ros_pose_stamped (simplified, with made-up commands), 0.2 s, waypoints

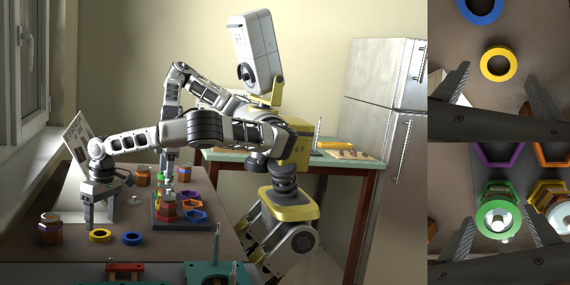R 351 -24 107, 0 0 -100, -23 97 0, 67. L 537 249 54, -1 0 -100, 59 80 0, 74. Base. Camera 438 1290 544, -18 -96 -23, -98 16 10
right_pose: {position: {x: 0.3511, y: -0.0243, z: 0.1069}, orientation: {x: -0.118, y: 0.993, z: -0.002, w: 0.001}}
right_gripper: {position: 0.0670}
left_pose: {position: {x: 0.5372, y: 0.2490, z: 0.0542}, orientation: {x: -0.312, y: -0.950, z: 0.001, w: 0.002}}
left_gripper: {position: 0.0744}
base: {forward: 0.0000, left: 0.0000, turn_left: 0.000}

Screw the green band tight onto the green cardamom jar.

right_pose: {position: {x: 0.3512, y: -0.0243, z: 0.1069}, orientation: {x: -0.355, y: 0.935, z: -0.002, w: 0.002}}
left_pose: {position: {x: 0.5372, y: 0.2491, z: 0.0542}, orientation: {x: -0.312, y: -0.950, z: 0.001, w: 0.002}}
base: {forward: -0.0002, left: 0.0000, turn_left: 0.000}
